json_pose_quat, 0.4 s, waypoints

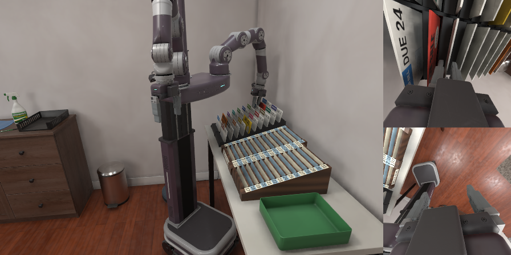R 214 -403 395, 0 0 -100, 0 -100 0, 94. L 121 551 174, -13 -13 -98, -71 -68 18, 20. Base. Camera 831 -977 671, -61 70 -37, 77 64 -5
{"right": {"position": [0.214, -0.403, 0.395], "rotation": [0.002, 1.000, 0.000, 0.001], "gripper": 0.094}, "left": {"position": [0.121, 0.551, 0.174], "rotation": [0.083, 0.916, -0.392, -0.034], "gripper": 0.020}, "base": [0.000, 0.000, 0.000]}

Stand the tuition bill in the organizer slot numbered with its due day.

{"left": {"position": [0.121, 0.550, 0.175], "gripper": 0.000}}
